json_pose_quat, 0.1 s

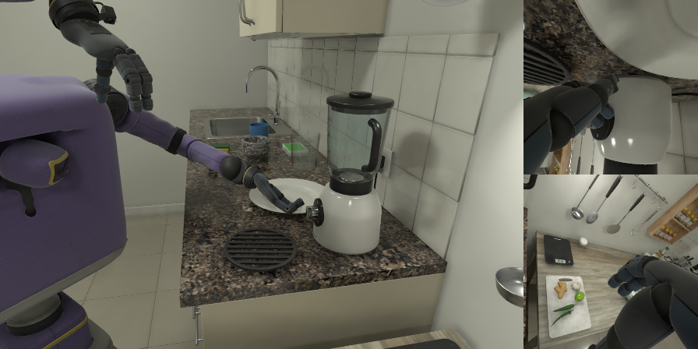R 406 81 402, 0 0 -100, 100 0 0, 83, tips 17 -11 104, 26 92 107, 7 92 107. L 494 516 112, 85 44 28, -49 50 71, 0, tips 59 -81 68, 26 -78 102, 7 -78 102. Camera 881 -226 482, -52 77 -37, 83 56 0
{"right": {"position": [0.406, 0.081, 0.402], "rotation": [0.000, -0.707, -0.707, 0.002], "gripper": 0.083, "thumb": [0.017, -0.011, 0.104], "index": [0.026, 0.092, 0.107], "middle": [0.007, 0.092, 0.107]}, "left": {"position": [0.494, 0.516, 0.112], "rotation": [0.634, 0.109, 0.590, 0.489], "gripper": 0.000, "thumb": [0.059, -0.081, 0.068], "index": [0.026, -0.078, 0.102], "middle": [0.007, -0.078, 0.102]}}

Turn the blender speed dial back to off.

{"left": {"position": [0.489, 0.539, 0.115], "rotation": [0.629, 0.171, 0.549, 0.522], "index": [0.026, -0.078, 0.101], "middle": [0.007, -0.078, 0.101]}}
